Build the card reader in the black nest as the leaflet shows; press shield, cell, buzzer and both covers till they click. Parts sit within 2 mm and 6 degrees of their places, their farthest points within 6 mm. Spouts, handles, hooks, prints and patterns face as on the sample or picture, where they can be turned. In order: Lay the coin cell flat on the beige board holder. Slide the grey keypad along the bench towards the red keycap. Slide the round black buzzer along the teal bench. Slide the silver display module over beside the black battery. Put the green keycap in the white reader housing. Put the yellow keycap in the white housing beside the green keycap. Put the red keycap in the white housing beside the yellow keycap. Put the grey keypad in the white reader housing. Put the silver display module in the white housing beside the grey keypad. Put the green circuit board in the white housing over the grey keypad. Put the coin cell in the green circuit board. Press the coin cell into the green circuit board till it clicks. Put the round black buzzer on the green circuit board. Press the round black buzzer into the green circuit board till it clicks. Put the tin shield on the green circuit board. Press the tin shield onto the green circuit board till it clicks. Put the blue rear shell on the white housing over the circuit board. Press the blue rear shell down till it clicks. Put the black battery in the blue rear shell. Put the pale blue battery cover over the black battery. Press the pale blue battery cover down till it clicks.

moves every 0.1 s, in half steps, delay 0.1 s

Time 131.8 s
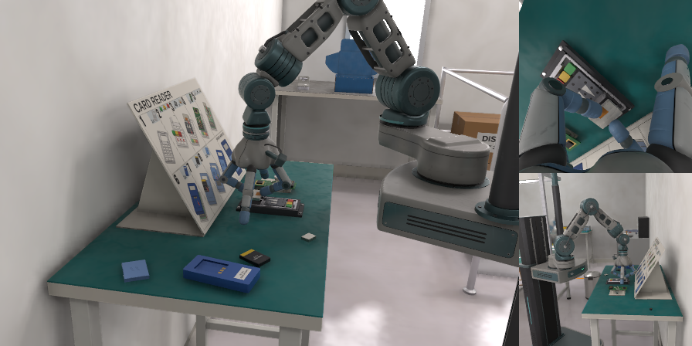C519 R500603505502600509402500520021t500481627i621500641m500520628r379500641e548486512

R500512500
R500510500
R500506500499500502500
hold
R500502500
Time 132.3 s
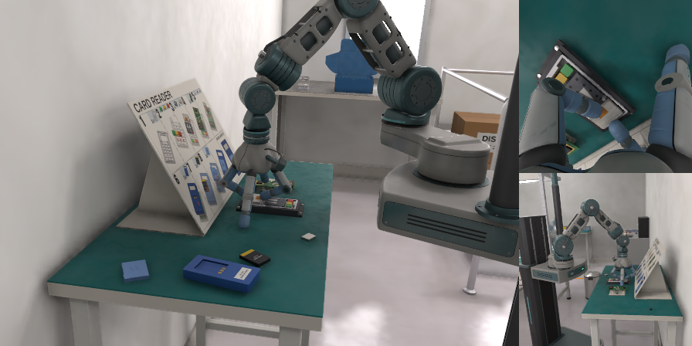C519 R500605505501600508402500520021t500481627i621500641m500520628r379500641e547487512

hold
hold
hold
Rt500500501
Rt500500501m500499500
Rt500498500m500502500
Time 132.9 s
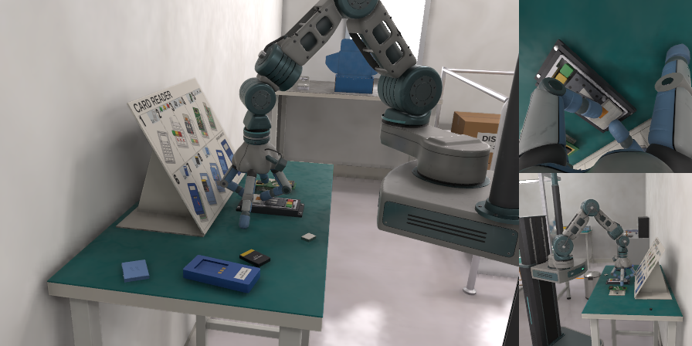C519 R500605505501600508402500520021t500480628i621500641m500520628r379500641e547487512

Rt500497499m500504500
Rm500503500
hold
R500490500
R500474500
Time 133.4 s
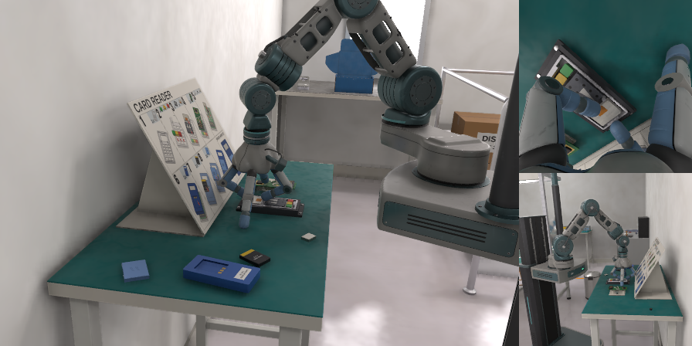C519 R500605505501600508402500520027t500477627i621500641m500523628r379500641e547487512

R500466500i501500499r499500499
R500466500i502500498r498500498
R500474500
Ri502500498r498500498
R500498500r498500498
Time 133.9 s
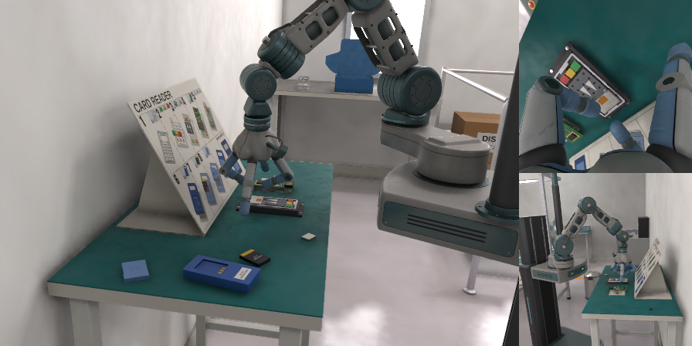C519 R501598505501600508402500520027t500477627i623500639m500523628r377500640e551484513

Ri501500499
Ri501500499
R502494501t500488503m500512503
R505484504t500482520m500521527
R517480517497500500500t500469529m500531529
R534482537494498500500t500465524m500534523
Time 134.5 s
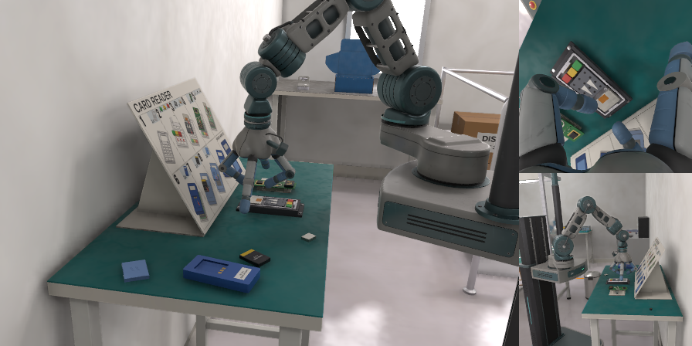C519 R501595506501600508402499520053t500464639i624500638m500536642r376500638e554482514

R549490566489498501500m500528509
R559496595482498503500t500484503m500518503
R548500610478498505500
R524504607479498503500
R504508585486498501500
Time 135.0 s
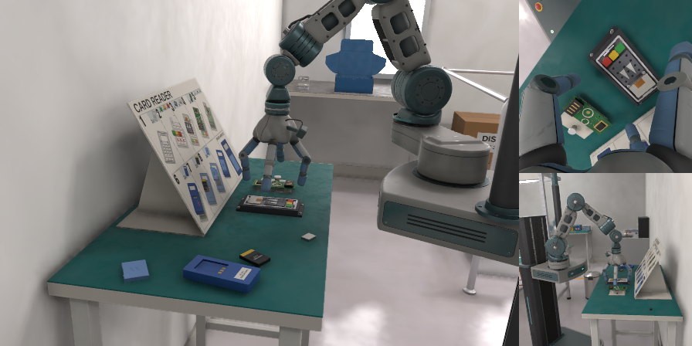C519 R512594524499600496402499518117t500432658i624500638m500568658r376500638e566479527

R497514550t500499500
R499514523
hold
hold
hold
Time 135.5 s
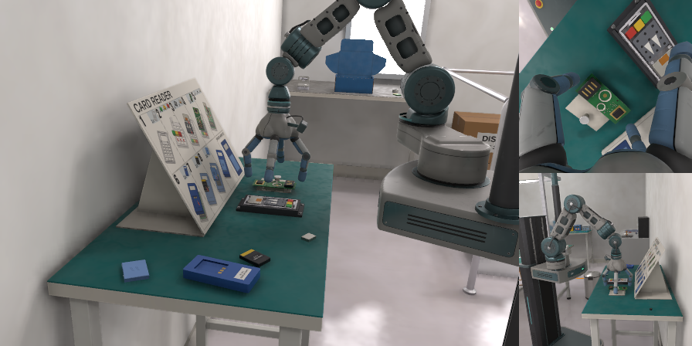C519 R513596537498599490401500517120t500430658i624500638m500569658r376500638e565481535

hold
hold
R500514500
R501526498
R501528498
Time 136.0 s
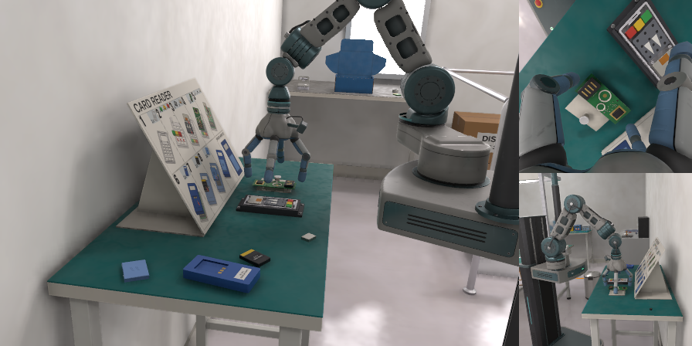C519 R513597536498599490402500517120t500430658i624500638m500569658r376500638e565482535

R500520500
R500512500
hold
hold
hold
